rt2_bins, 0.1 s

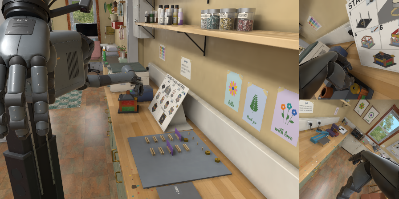R 478 -500 530, -1 0 -100, 50 -87 0, 96, tips 17 -13 122, 29 106 123, 6 107 125, -18 107 121. L 120 780 124, 0 0 -100, -15 -99 0, 22, tips 15 -30 123, 25 -68 125, 6 -68 125, -13 -40 66. Base. Camera 739 -763 660, -31 89 -32, 95 33 0

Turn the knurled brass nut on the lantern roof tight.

0 128 128 128 128 128 128 0 128 128 128 128 128 128 128 128 128 128 128 128 129 124 128 128 128 128 187 128 129 128 128 128 128 128 128 128 128 128 128 128 128 128
